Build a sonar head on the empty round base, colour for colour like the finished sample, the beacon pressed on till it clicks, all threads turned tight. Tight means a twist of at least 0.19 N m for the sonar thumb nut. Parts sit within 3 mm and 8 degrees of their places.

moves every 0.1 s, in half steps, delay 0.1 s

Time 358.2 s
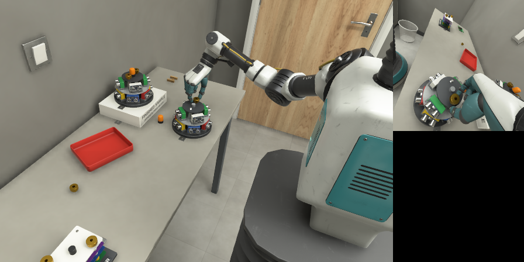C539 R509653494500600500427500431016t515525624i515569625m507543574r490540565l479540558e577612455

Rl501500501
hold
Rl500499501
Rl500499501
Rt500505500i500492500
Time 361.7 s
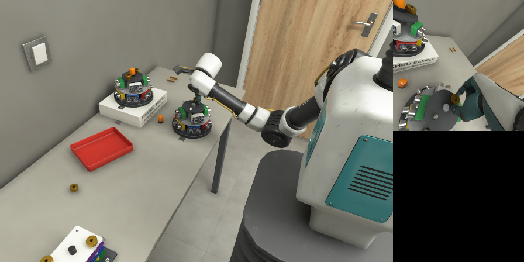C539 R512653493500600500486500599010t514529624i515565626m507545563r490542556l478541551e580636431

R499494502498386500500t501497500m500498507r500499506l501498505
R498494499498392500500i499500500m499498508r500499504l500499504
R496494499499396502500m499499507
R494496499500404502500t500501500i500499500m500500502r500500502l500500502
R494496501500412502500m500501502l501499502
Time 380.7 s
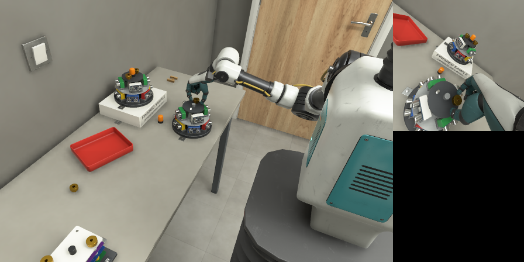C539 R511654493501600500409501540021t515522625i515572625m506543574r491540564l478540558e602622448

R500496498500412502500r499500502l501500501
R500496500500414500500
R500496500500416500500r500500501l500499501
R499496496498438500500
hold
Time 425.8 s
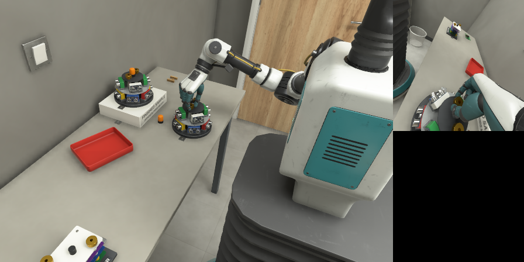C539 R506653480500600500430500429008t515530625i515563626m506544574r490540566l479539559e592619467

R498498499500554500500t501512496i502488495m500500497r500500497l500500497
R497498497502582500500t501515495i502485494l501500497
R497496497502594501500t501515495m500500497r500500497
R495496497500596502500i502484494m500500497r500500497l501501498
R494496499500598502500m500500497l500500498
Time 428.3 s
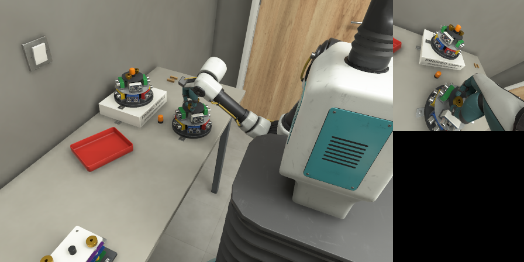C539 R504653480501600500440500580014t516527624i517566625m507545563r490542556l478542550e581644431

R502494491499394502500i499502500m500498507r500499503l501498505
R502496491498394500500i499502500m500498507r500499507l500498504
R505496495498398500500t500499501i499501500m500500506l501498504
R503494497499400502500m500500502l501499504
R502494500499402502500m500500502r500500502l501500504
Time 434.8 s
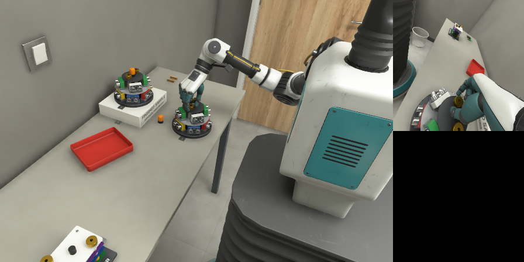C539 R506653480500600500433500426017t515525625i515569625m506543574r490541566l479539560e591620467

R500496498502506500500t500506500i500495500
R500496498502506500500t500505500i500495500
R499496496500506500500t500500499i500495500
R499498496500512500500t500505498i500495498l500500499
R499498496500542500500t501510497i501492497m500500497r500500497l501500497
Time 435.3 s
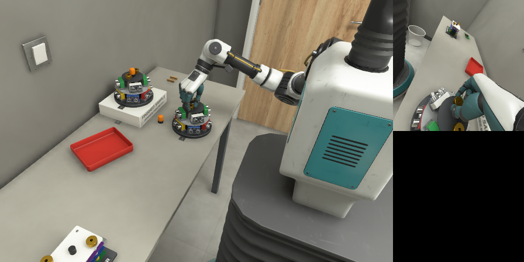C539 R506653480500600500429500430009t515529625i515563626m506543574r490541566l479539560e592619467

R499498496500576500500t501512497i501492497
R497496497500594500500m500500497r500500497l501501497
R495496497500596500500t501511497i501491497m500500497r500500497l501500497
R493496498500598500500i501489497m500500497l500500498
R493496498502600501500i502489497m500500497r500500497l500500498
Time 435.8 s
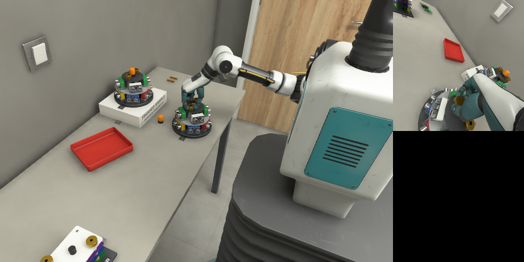C539 R506653479501600499400500492007t515532624i515563625m506544570r490540561l479539555e604619465

R494496499502602501500t502513496i502488496m500500497r500500497l500500498
R494496501502604500500t502515495i502486495m500500497l500501498
R494496501500602498500t502516495i502485495m500500497r499501498l500501498
R495496503500604498500m500500497
R497496503501606498500m500501498r500501498l500501499
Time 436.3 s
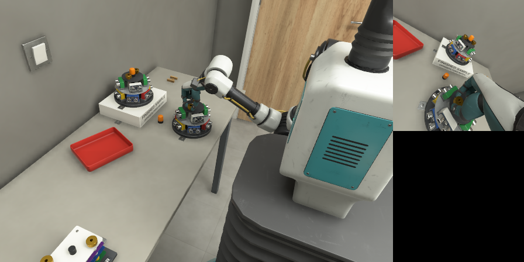C539 R504653480499600499432500573006t515532624i516562625m506544565r490541558l479540552e589642437

R497496505501608498500m500501498r500501499l500501499
R499496504501606498500
R499496502501572498500
Rr500501499
hold
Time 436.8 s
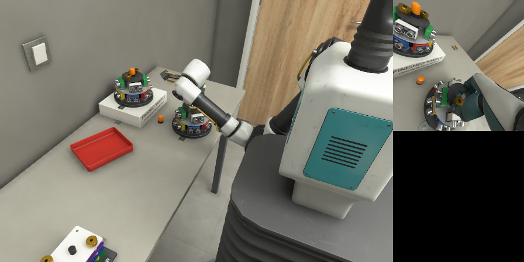C539 R503653481499600500505500600007t515532624i516561625m506545562r490542557l478541551e563644419

R501496498
hold
Rt501509498i501492498
R501496498500496500500t500501500i500499500
R501496498500474500500t500498500i500502500
R501498496500434498500t500496500i500504500
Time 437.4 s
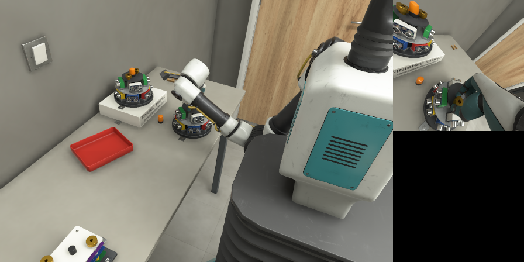C539 R504653481500600500502500600008t515530625i516563625m506545562r490543556l478541551e562644419

R502498493500402500500t500496500i500504500
R504496493500390500500
R504494493500390500500
R504496493500394500500t500498500m500499503r500499502l500499502
R504498491499394502500i500501500m500499507r500497503l501497503
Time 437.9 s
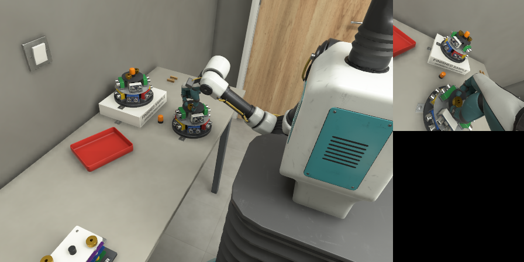C539 R504653480501600501426500567015t515526625i516567625m506545563r490543556l478541551e584643433

R504496491498396500500m500499508r500498506l501499505
R504496493498396500500i499501500m500498504r500499504l500499503
R503496497498398500500i499501500m500499504r500500503l500500502
R502496500496402501500m500500502r500500502l500500502
R502496501498406500500m500501503r500500502
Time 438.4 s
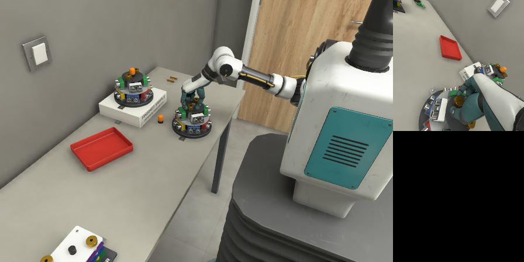C539 R506654479501600501402501483016t515525624i515568625m506542571r490540562l478539556e604621463

R502496501498402500500r500500502
R502496500499412502500r500500502l500500502
R500494498499448502500m500501501r500500502
R501496498500480500500
Rl501500501
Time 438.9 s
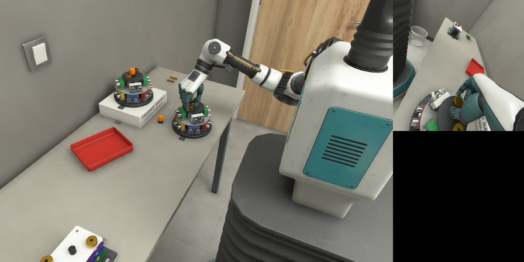C539 R506653480500600500433500426017t516525625i515569625m506543574r490540565l478539559e591620467

Rt499500500
Rt499503500i500497500
R500498498500502500500t499505500i500495500
R500498498500504500500t500505500i500495500
R500496498500506500500t500505500i500495500
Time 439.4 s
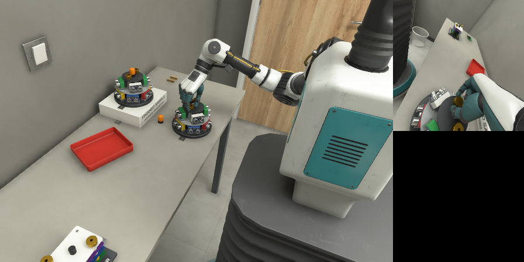C539 R506653480500600500433500426012t515528625i515566626m506544574r490540566l479539560e591620466

R500496498500506500500t500505500i500495500
R500496498500506500500t500502499i500497499
R500498498500508500500t500507498i501492498m500500499r500500499l500500499
R499498496500532500500t501513496i502487496m500500497r500500497l500500497
R497498497500568500500t502515495i503485495
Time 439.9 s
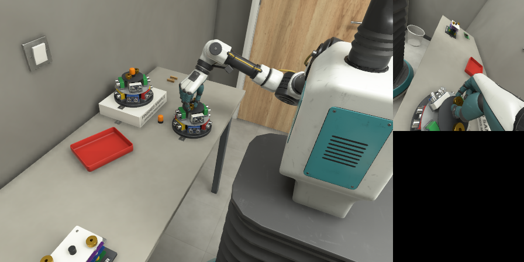C539 R506653480500600500427500431008t515530624i515562625m507544573r490540565l479539559e592619467

R497496497502590500500t502516495m500500497r500500497l501500497
R497496497500596500500t502516495i502485495m500500497r500500497l501501497
R495496497500598500500m500500497r500500497
R493496498500598500500i502484494m500500497r500500497l500500498
R494496499502602500500m500500497r500500497l500500498
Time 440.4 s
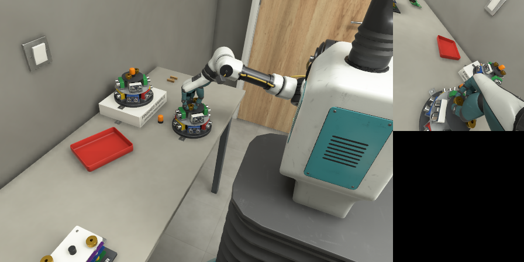C539 R505653479500600499400500504006t515532624i516562625m507544568r491540560l479540554e605621463

R494496501502602500500
R494496501502604500500i502485495m500500497r499501498l500501498
R495496503502604500500
R497496503501606498500
R497496503500608498500t503516495i501486495m500501498r500502499l500501499
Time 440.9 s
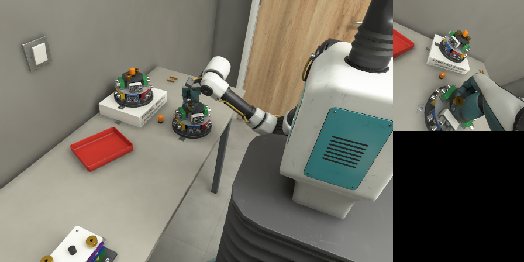C539 R504654480499600500442500582007t515531624i517561625m507544564r490541557l479541552e585644433

R497496503500610498500
R499496502501584498500
R500496500501542498500
hold
hold
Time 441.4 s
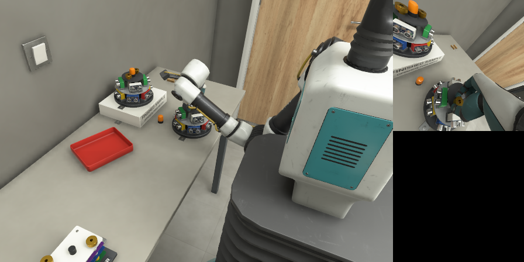C539 R504654481499600500505500600007t515531624i516561625m507545563r490542556l478542551e563644419

R500496498500500498500
Rt503515495r500501499
R500496498500498500500t501507498i501493498
R500496498500494500500t500499500i500501500r500499500
R501496496500468500500t500498500i500502500r500499500
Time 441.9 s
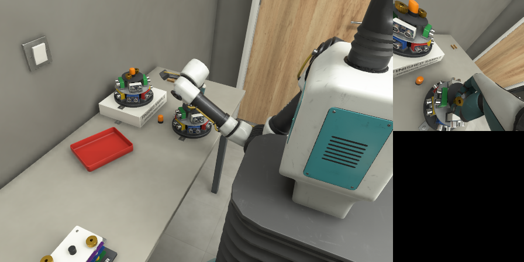C539 R504654481500600500504500600008t515530624i516562625m507545563r490543556l478542551e562644419

R501496494500426500500t500496500i500504500
R502496493500398500500t500495500i500506500m500499503r500499502l500499502
R504496493500390500500m500499506r500499506l500499503
R506496492500390502500m500500507r500499505l501497504
R504496493500394502500i499501500m500500506l501499505
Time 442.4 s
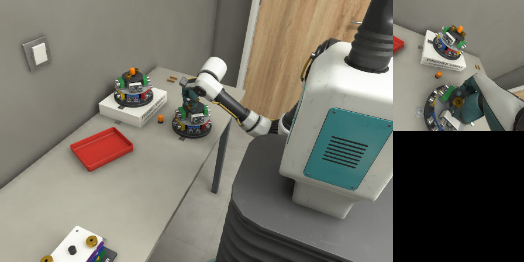C539 R504653480501600500437500577016t515525624i516568625m507544567r490541560l478540553e579645429

R504498493498396500500m499500505r500500502
R504498493498396500500m500499504r500500502l500500503
R505496495498398500500m500500502r500500502
R503496497498402500500m500500502r500500502l500500502
R502496500498402500500r500500502
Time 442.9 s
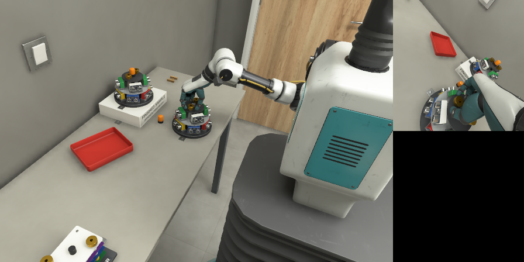C539 R506654479501600501400501496017t515525624i515569625m507543573r490540564l479539558e604624460

R502496501498404500500r500500502
R502496501498402500500
R502496500498420500500
R500494498498454500500
hold
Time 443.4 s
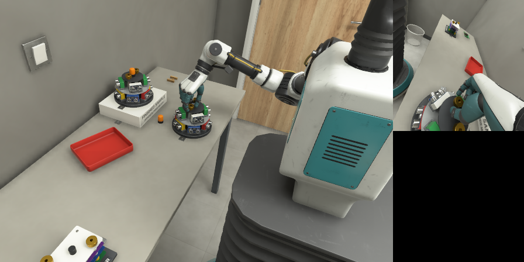C539 R506654480500600500431500427017t515524624i515569625m506543574r490540566l479539560e592620466

hold
hold
hold
hold
R500498498500504500500t499510500i500495500
R500498498500506500500
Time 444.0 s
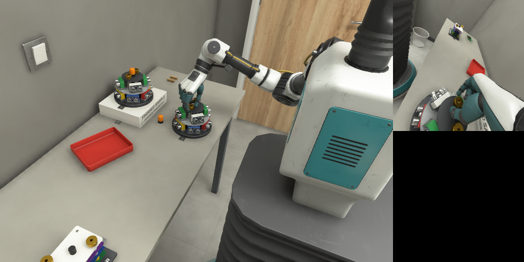C539 R506653480500600500433500426017t516525624i515569625m506543574r490540566l479539560e590620466

R501498498500506500500t499505500i500495500
R500496498500506502500t500498500i500495500
R499496496500506502500t500501500
R499498496500512500500t501507498i501495498m500500499l500500499
R500498498501542498500t501511497i501494498m500500497r500500497l500500497
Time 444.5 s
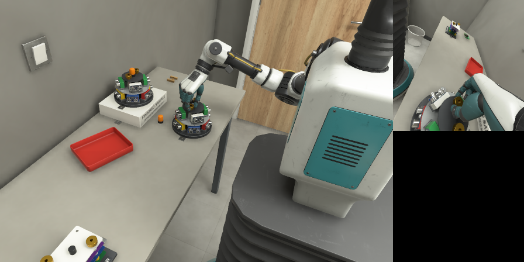C539 R506653480499600500429499430009t515529625i515563626m506543574r490540566l479539560e592619467

R497498497502574500500t501511497l501500497
R497496495500594502500i501493498m500500497r500500497
R495496495500596502500t501510498i501492498m500500497r500500497l501501498
R493498498500596500500t501510497i501491497m500500497l500500498
R491498498500598500500t502510497i501490497m500500497r500500497l500500498
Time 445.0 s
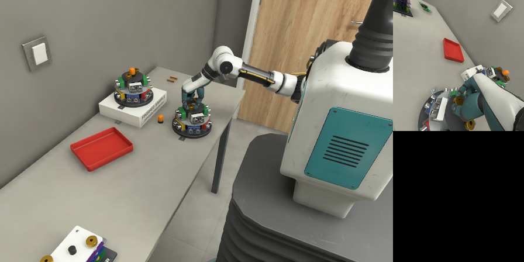C539 R506654479500600500400500492007t514532624i516563625m506544570r490540561l479540556e605619465

R492496500500602500500t502513497i501489497m500500497r500500497l500500498
R494496501502604500500t502515495i501488496m500500497l500501498
R495498503502604500500t502517495i502486496m500500497r499501498l500501498
R495498503500606498500t502519494i503484495m500500497r499501498l500501498
R497498503500606498500
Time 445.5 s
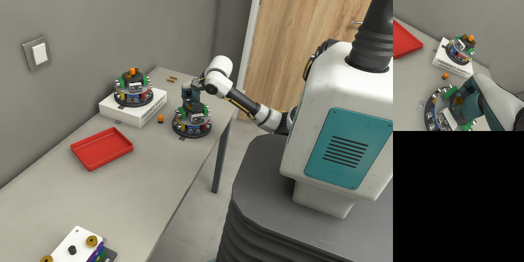C539 R504654480499600500432499573006t516532624i515562625m507544565r490541558l479541552e589642437

R497498503499608496500i502485495m500501498r500501499l500501499
R497498503501606496500
R499496502501572498500
R500496500501532498500r500501499
hold
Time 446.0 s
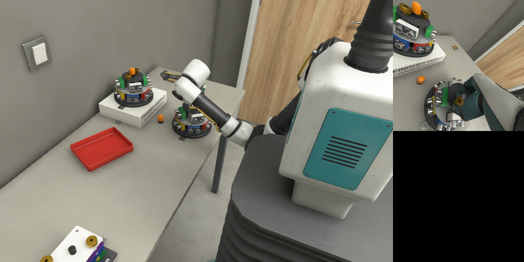C539 R503654481499600500504500600006t514532624i516562625m507545563r490542556l478542551e563644419

hold
R501496498500496500500t502515495i502488496
R501498498500492500500t501506499i501495499
R501498498500492500500t500499500i500501500
R501496498500486500500t500497500i500503500
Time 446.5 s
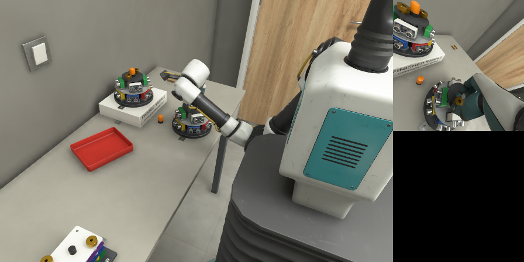C539 R504654481500600500503500600008t515531625i516562625m507545563r490543556l478542551e563644419

R504498499500452500500t499496500i499505500
R506500499500414500500t499491500i499509500m500500502r500499502l500500502
R508500498500396500500t500491499i500506500m500498507r500498506l501498505
R508498498500392500500t500493499m500499508r500498506l500499503
R505496497500392500500t500499500i500501500m500499507r500499503l501498505
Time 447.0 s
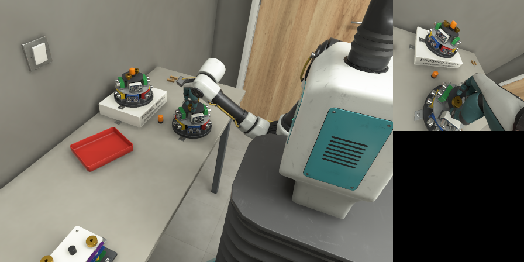C539 R505654481500600500446500584021t515521624i515571625m507543567r490541560l478541554e578645427

R501496494500392500500t500502500m500500505r500500502
R498498492498392500500r500500502
R499498494498394500500r500500502l500500502
R501498496498396500500r500500502
R500498498498400500500r500500502
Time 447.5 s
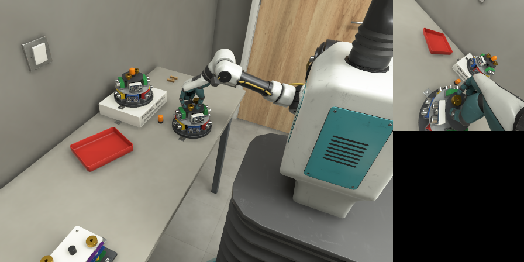C539 R505654481501600501400501505021t515522624i515572625m507543574r490540564l479539559e603626458

R498496499496420501500i500499500r500500502
R497494497497456503500
hold
R501496498500498500500
hold
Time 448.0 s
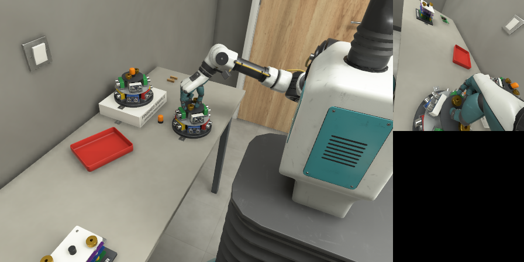C539 R505654481500600500408500460021t515522624i515571625m507543574r490540566l479539559e601618467

hold
Rt500504500i500495500
Rt500511500i500488500
Rt500511500
Rt501504499i501495499
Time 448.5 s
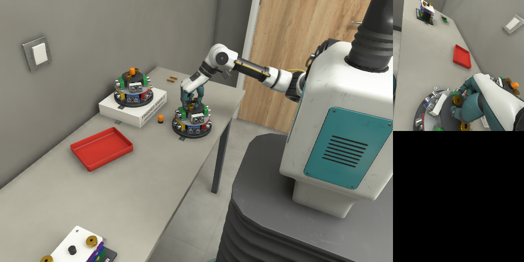C539 R505654481500600500408500460010t515529625i515564626m507543574r490540566l479539559e601618467

Rt501508497i502490496m500500498r500500498l500500498
R500498498t502516494i503483493m500500497r500500497
R500498498500504500500t502518494i503481493m500500497r500500497l501500497
R500496498500526500500t502519494i503480493m500500497r500500497
R501496496500554500500i503481493m500500497r500500497l501501498
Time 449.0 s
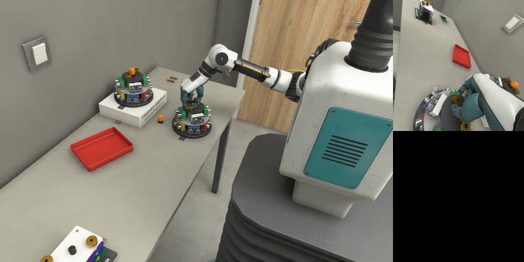C539 R505654481500600500407500463008t515530624i516563625m507543571r490540563l479539557e601618466

R501496496502572500500m500500497r500500497l500500498
R499496496502576500500m500500497r500500497l500500498
R500496498500574500500
R500496498500574500500t505519494m500500497r500501497l500501498
R500496498502576500500
